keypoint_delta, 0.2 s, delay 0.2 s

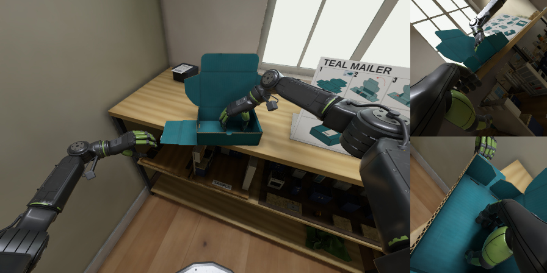R 118 434 499, 0 100 1, -100 0 6, 53, tips 15 13 124, 21 82 125, 4 81 125, -13 83 121, -28 85 109. L -227 493 432, 66 68 31, -67 72 -17, 56, tips 15 -11 124, 21 -82 125, 4 -82 125, -13 -83 122, -28 -85 109. Base. Camera 1312, 0 69 72, 100 0 0

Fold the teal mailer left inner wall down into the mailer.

R503517499505499499496500499t500500500i500500500m500500500r500500500l500499500 L502501503503497500497504499t500500500i500500500m500500500r500500500l500500500 B500500500
